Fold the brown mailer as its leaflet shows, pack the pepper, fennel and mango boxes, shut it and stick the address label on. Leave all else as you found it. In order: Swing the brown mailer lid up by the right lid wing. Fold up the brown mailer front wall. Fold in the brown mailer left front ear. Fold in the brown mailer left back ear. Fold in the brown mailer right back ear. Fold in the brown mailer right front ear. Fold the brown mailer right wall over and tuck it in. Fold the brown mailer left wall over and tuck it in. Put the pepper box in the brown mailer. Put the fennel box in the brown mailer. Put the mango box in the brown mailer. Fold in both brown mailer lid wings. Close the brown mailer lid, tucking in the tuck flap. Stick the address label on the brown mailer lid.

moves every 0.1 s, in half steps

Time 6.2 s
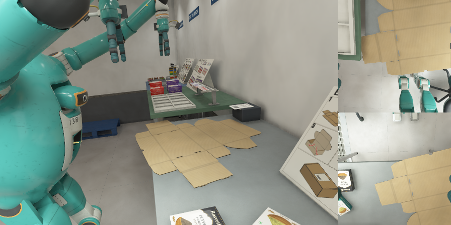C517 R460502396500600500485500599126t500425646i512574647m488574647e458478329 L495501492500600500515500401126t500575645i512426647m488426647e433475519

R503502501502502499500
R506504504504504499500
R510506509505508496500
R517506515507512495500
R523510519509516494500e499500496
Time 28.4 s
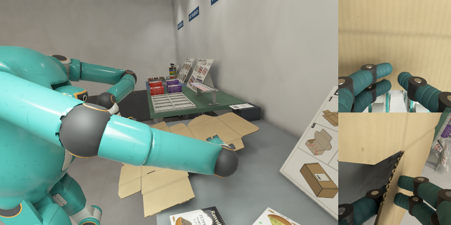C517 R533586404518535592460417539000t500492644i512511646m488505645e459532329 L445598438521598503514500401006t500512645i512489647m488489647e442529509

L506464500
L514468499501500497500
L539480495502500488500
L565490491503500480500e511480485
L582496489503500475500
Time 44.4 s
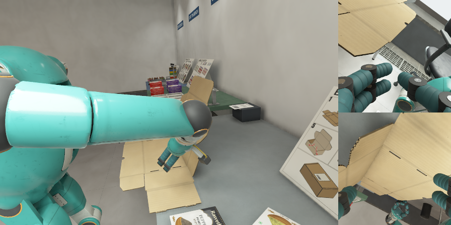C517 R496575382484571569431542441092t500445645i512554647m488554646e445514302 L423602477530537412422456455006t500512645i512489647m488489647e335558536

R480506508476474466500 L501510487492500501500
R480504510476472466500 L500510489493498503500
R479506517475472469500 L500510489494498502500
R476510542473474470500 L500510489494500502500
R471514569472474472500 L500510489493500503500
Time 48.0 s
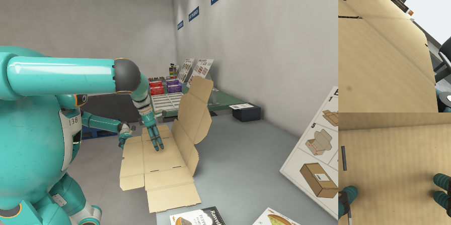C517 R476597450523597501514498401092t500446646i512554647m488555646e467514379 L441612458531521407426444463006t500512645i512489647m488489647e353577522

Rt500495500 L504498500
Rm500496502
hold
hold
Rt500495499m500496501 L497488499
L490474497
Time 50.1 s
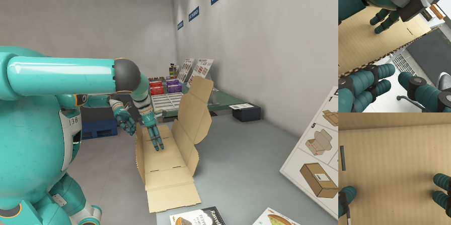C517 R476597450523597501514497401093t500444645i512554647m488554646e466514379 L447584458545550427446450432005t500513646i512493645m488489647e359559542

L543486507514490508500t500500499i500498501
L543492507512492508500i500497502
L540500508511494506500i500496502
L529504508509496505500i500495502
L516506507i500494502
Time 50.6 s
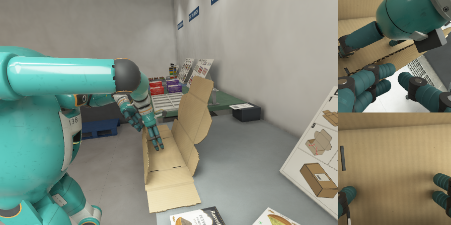C517 R476597450523597501514497401093t500444645i512554647m488554646e466514379 L456581459547560435454454424005t500513645i512493646m488489647e370560541

L497506503500502500500
L478508500494504496500i500494502
L466514501491506493500i500494502
Rt500496500 L461518500488510492500i500494501
L463524498486512492500i500495501
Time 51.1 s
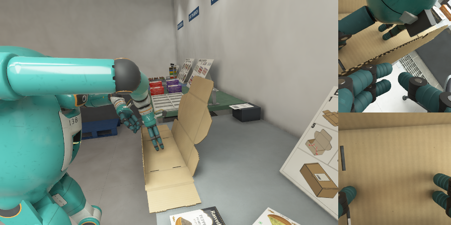C517 R476597450523597501514497401093t500444645i512554647m488554646e466514379 L449583459547553430448452429007t500513645i512489647m488489647e362559542

L465528499484512493500
Rm500496502 L470530499484512493500
L476530499486512492500
L487524499490508495500i500499500
R499520498e499502503 L494514500495504498500i500501500
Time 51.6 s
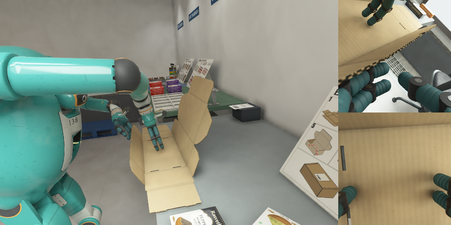C517 R476597450523597500514497401093t500445646i512554647m488554647e466514379 L441590458542541419438448441009t500513645i512485648m488489647e352559541

R499506498 L498506501497502499500
R500490500 Li500502500
R503474501502500499500 Li500502499
R509466501502500495500t500502500m500500499 Li500502499
R525476499501500491500t500503500m500503499
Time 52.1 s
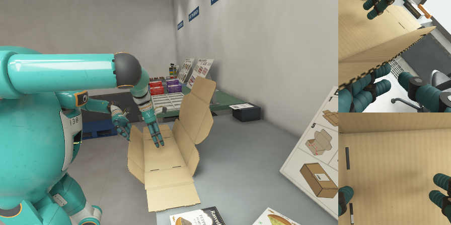C517 R477592450524597501514497401094t500441646i512554647m488551648e467510379 L441590458542540418437448442008t500513645i512488647m488489647e351560540

R542490497499500487500t500504500
R551500497500500485500m500503499
R549506498500500485500
R533514498500500489500
R516522498
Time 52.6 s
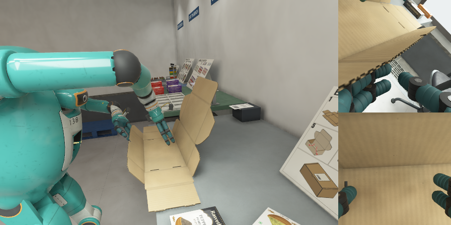C517 R488592449536593501514496401092t500445645i512554647m488554647e467509379 L441590458542540418437448442007t500513645i512488647m488489647e351560540

R504528500
R500530500
R497530499
R499526498
R499522498 Li500501500
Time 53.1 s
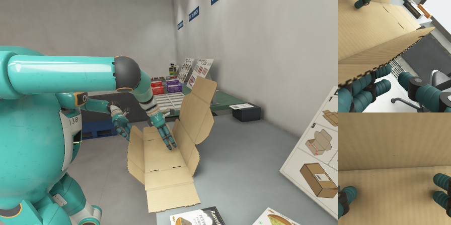C517 R489597450536593502514496401092t500446645i512554647m488555646e466513380 L441590458542540418437448442007t500513645i512488647m488489647e351560540

Rt500499500
Rm500498501
hold
Rt500498500
Rt500498501
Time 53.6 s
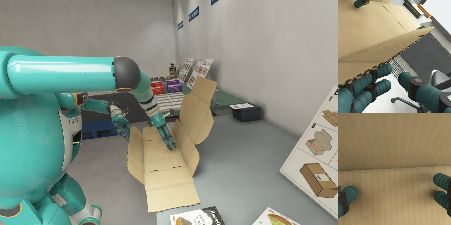C517 R489597450536593502514496401092t500446645i512554647m488556646e466513380 L441591458542540418438447442007t500513645i512489647m488489647e351560540

Rm500497502 L507494502503498501500
Rt500497501 L513486501506496504500
Rm500496502 L520478501510494505500
L527472502513492506500
L534472504514490508500
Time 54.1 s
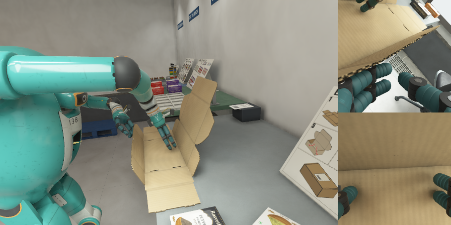C517 R489597450536593502514496401092t500446646i512554647m488555647e466513380 L444587458544547423442449436007t500513645i512489647m488489647e357557543

Rt500497500m500496501 L538476504514488508500
L543480505514488508500i500499500
L545484506514490509500
Rt500496500m500496501 L550492506512492508500
L550500506511496506500
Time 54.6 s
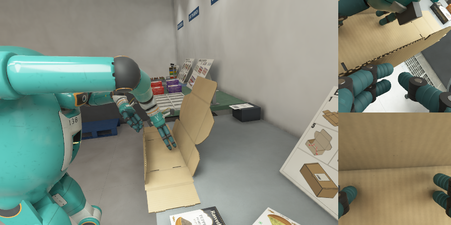C517 R489597450536593502514496401092t500445646i512554647m488555647e466513380 L455582459547559434453454425006t500513645i512490646m488489647e370558543

L548506507509500507500i500497501
Rm500496501 L548514507509500507500
L543518507509500507500
L539522506509500505500i500496502
L532522505507500506500
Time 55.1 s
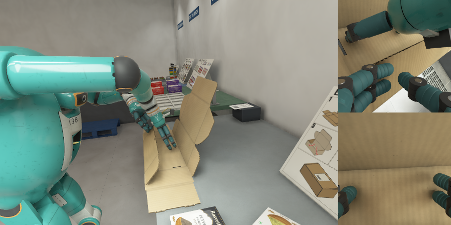C517 R489597450536593502514496401093t500445646i512554647m488554647e466513380 L467585461544567440456458421006t500513645i512491646m488489647e383558541

Rt500497499 L523522504507500506500i500495502
L516516502
Rm500496501 L513516501503502503500i500493502
Rt500497500 L511512500501502502500i500491502m500496501
R497522499501500502500 L504508500497502499500i500490503m500494502
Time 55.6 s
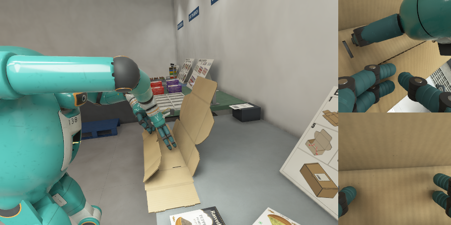C517 R489597450537593501514496401093t500444645i512554647m488554647e466513380 L469587462542571443458460419002t500513645i512493645m488493645e387558540

R497522499 L496500500495502498500i500489503m500493502
L484492498492502497500i500488503m500493502
L473486498490502495500m500494501
L463484498490502495500m500499500
L455486496490500495500m500502499
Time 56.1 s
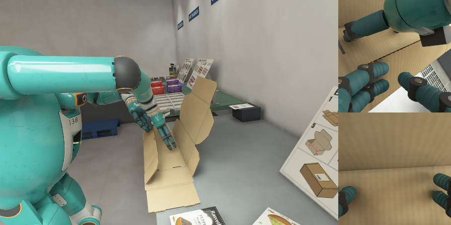C517 R489597449537593501514496401093t500444645i512554647m488554646e466513380 L463584461545565439455457422010t500513645i512484648m488486647e380558542

L455492496489500494500i500497501
L455498496489502494500i500499501
L457504495489506494500i500501500m500501500
Rt500497501 L462510496489508494500i500502499
L466512496486508492500i500503499
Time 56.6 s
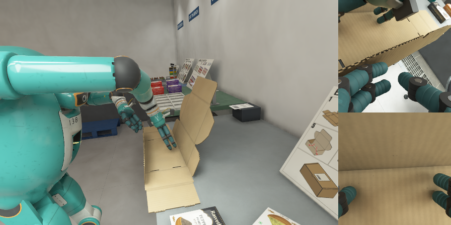C517 R489597450537593501514496401093t500444645i512554647m488554646e466513380 L451583459547556432450453427009t500513645i512484648m488488646e365557544

L471514496487510494500i500503499
Rt500497500 L478516498490508495500i500503499
L487514499494506496500i500503499
L494508500
hold
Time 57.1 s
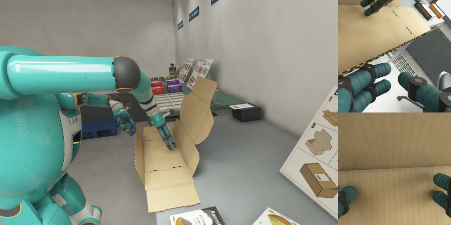C517 R489597450537593502514496401093t500445646i512554647m488554646e466513379 L445586458545549425443450434007t500513645i512488647m488488647e358556544

L503500501498500501500
hold
L503502501
hold
R497518499 L492502507
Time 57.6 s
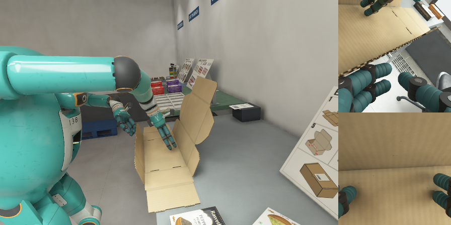C517 R489597449537593502514496401093t500445646i512554647m488554646e466513380 L445586458545548425444450435007t500513645i512488646m488488647e358556544

R497510499t500498500 L476502520
R497498499 L465504531498496505500
R498480501 L463506536495490515500
R500468496m500498501 L475510534492484523500
R500468483t500501500m500502500 L490514523491480525500
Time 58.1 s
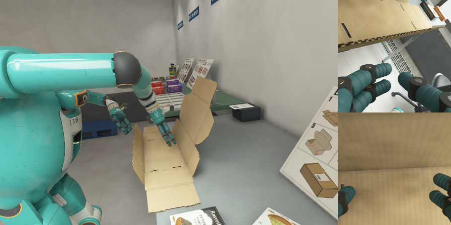C517 R489592449536593501514496401093t500443646i512554647m488551648e467510378 L437587467546550426456441433007t500513645i512488646m488488647e348548548

R500480472499500498500t500502500m500503499 L500516517489480528500
R500492468 L504514516489480528500
R501500463501500497500m500502499 L502514516489480528500
R499504460501500497500 L501514514489480528500
R499506460499500498500 L501516514490480530500
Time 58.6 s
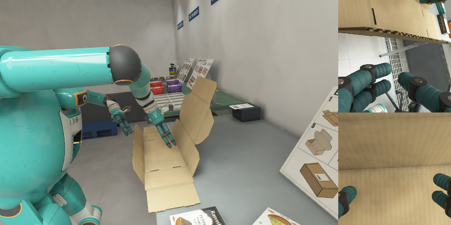C517 R489590439539592502514496401093t500445646i512554647m488554647e469507369 L438591471546554430487426434007t500513645i512488646m488488647e347547548

R500506461499500498500 L504516516489482528500
R502504461499502498500 L504514516489482528500
R502504461499502498500 L501514514491480527500
R500504461499500498500 L501514514491480527500
R500506461499500498500 L504514516489480528500
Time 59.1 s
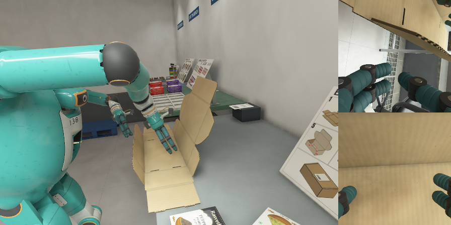C517 R490590428541591501513495401093t500445646i512554647m488554647e469506360 L439594475544559433519421442007t500513645i512488646m488488647e348547548

R501504465501500497500 L503512514491482525500
R500504472499500498500 L502510510493486520500
R500502483499500498500 L500506506496492512500
R500502494
L501502502
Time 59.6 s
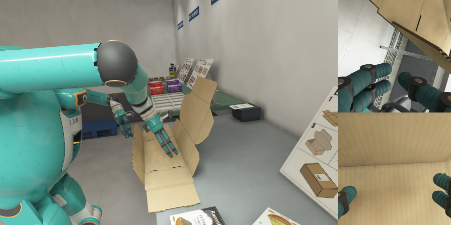C517 R490591423543590502513495401093t500445646i512554647m488554647e469505354 L439596477543562434534421448007t500513645i512488646m488488647e349546548

hold
hold
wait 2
L496502500
hold
L497502499
